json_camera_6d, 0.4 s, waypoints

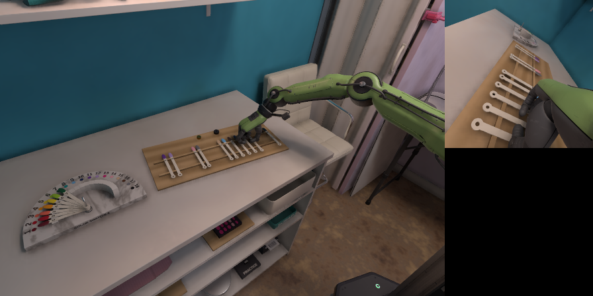R 102 -18 1046, -7 78 63, -95 14 -27, 8, tips 18 31 106, 18 64 108, 7 43 74, -10 40 66. Base. Camera 659, 4 -77 -64
{"arm": {"position": [0.102, -0.018, 1.046], "rotation": [0.298, 0.616, -0.729, -0.952, 0.137, -0.274], "gripper": 0.008, "thumb": [0.018, 0.031, 0.106], "index": [0.018, 0.064, 0.108], "middle": [0.007, 0.043, 0.074], "ring": [-0.010, 0.040, 0.066]}, "base": [0.000, 0.000, 0.000]}

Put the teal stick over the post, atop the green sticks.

{"arm": {"position": [0.103, -0.022, 1.044], "rotation": [0.320, 0.610, -0.725, -0.945, 0.154, -0.287], "gripper": 0.008, "thumb": [0.018, 0.031, 0.106], "index": [0.018, 0.064, 0.108], "middle": [0.007, 0.043, 0.074], "ring": [-0.010, 0.040, 0.066]}, "base": [0.000, 0.000, 0.000]}
